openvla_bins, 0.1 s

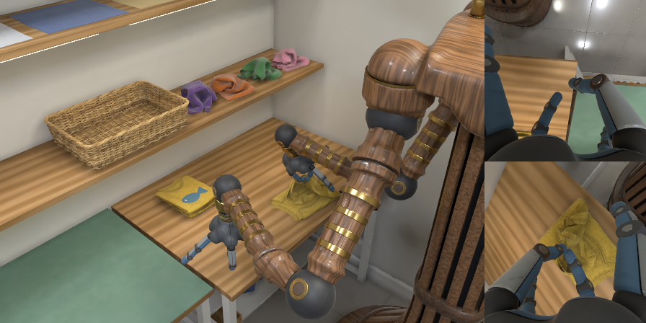R 263 58 1866, 38 53 76, -62 76 -21, 0, tips 0 -9 179, 116 0 177, 0 9 180, -115 0 177. L -34 312 1483, 3 83 55, 11 55 -83, 26, tips 0 23 179, 146 0 157, 0 -23 179, -146 0 158. Base. Camera 1196, -3 -83 -55

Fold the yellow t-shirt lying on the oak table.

134 121 131 124 126 131 0 128 128 128 128 128 128 128 128 128 128 128 128 128 128 128 128 128 128 33 128 128 128 128 128 128 128 128 128 128 128 128 128 128 128
